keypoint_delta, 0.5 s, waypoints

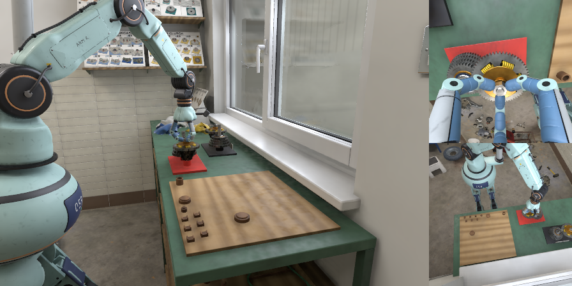R -125 286 1118, 0 100 0, -39 0 -92, 19, tips 0 -18 131, 15 9 131, -15 8 132. Base. Camera 403, 0 26 97, 100 2 0

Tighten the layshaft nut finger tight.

R500498501491500498509500502t500499500i501500500m499500500 B500500500
